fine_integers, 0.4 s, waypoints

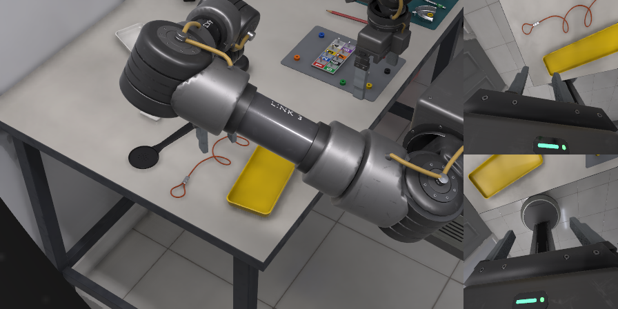R 308 -74 256, 0 0 -100, 0 -100 0, 110. L 483 178 178, 0 0 -100, -41 -91 0, 48. Camera -149 954 1187, 42 -55 -72, -79 -61 0
30784,-7360,25568,-31407,-12,-3,11000,48329,17769,17758,30696,-6665,-74,4796

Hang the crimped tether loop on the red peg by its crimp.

30763,-7369,25610,-31403,-11,-3,11000,51942,17980,14878,31028,4992,-73,3996
